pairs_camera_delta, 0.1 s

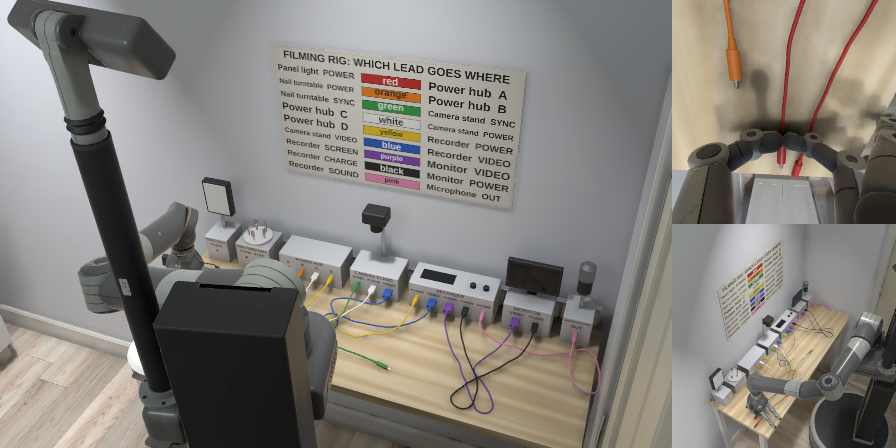R -405 219 1957, -4 81 58, -33 54 -77, 0, tips 0 -14 157, 30 119 162, 0 8 160, -30 119 162. Base. Camera 1312, -6 -81 -59

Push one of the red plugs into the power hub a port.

position x=-1 y=-13 z=-9 thumb thumb_x=+0 thumb_y=+3 thumb_z=-1 index index_x=+0 index_y=-8 index_z=+6 middle middle_x=+0 middle_y=-6 middle_z=-3 ring ring_x=+0 ring_y=-8 ring_z=+6 | base forward=+0 left=+0 turn_left=+0.0
